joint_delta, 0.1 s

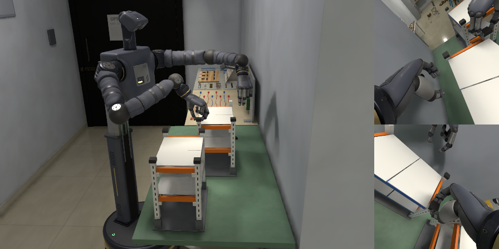R joints 61 38 -57 113 52 -80 33, 534 -95 326, 0 0 -100, 87 49 0, 20, tips 15 30 124, 22 66 125, 7 66 125, -10 43 56, -22 42 52. L joints 90 31 -85 66 105 -60 -25, 670 114 369, -2 -4 -100, -55 84 -2, 40, tips 15 -19 125, 24 -74 125, 6 -74 125, -10 -40 66, -21 -39 60. Torso joints 858. Base. Camera 1325 -1472 903, -49 79 -36, 86 52 -4

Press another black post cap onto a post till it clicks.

R494501498499496505499485t506547472i498472488m498476487r500500499l500500500 L500499500497501500499499t500500500i500500500m499500500r500500500l500500500 B500500500
